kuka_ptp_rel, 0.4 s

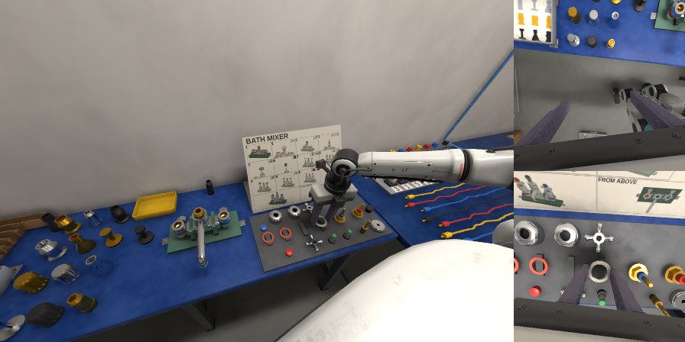R joints 58 86 -80 115 -102 71 -130, 341 -423 44, 0 0 -100, -33 -94 0, 46. L joints 110 81 -81 122 -71 112 -134, 319 359 312, 0 0 -100, 0 -100 0, 128. Torso joints 378. Base. Head -30 40. Camera 144 -42 577, 66 -38 -64, -50 -87 0

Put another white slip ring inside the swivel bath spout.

R: PTP_REL {A1 7.62, A2 -9.26, A3 0.81, A4 2.26, A5 0.75, A6 9.85, A7 10.14}
R: GRIP(42.4)
L: PTP_REL {A1 -0.05, A2 0.05, A3 -0.03, A4 0.04, A5 -0.06, A6 -0.07, A7 -0.03}
